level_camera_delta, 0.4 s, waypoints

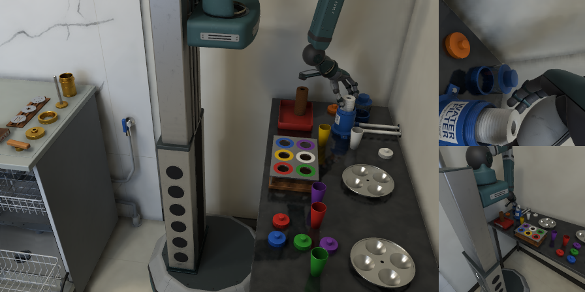R 468 774 1365, 40 84 -36, 67 0 74, 63, tips 15 8 124, 22 86 126, 4 85 125. Camera 1766, 0 58 81, 100 0 0

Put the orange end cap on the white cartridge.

R500474501500499500508t500496500i500504500m500505500
